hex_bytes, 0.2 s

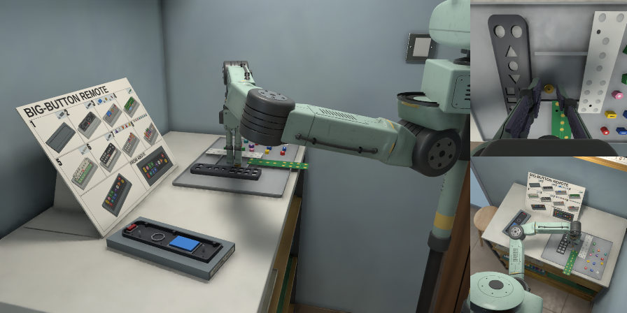R 3 380 1060, 0 100 -1, 26 1 97, 28. Camera 419, 0 34 94, 100 0 0

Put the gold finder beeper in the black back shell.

8037FE858800800800C40
